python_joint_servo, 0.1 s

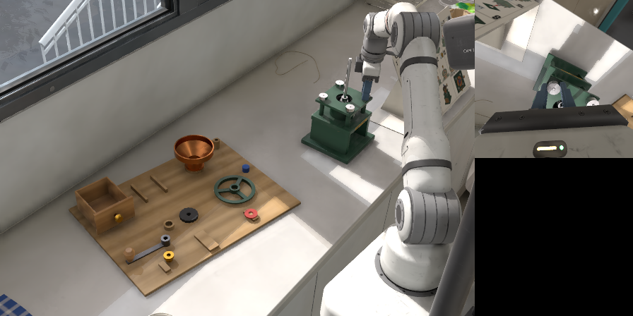R joints 47 49 71 1 59 -83, 518 -483 180, 1 1 -100, -58 82 0, 25. Torso joints 536. Base. Camera -281 953 1233, 52 -57 -64, -73 -69 2
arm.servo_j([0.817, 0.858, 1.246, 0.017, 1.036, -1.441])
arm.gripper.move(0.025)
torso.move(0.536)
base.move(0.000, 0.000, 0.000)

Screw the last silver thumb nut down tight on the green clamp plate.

arm.servo_j([0.819, 0.861, 1.241, 0.019, 1.050, -0.946])
arm.gripper.move(0.000)
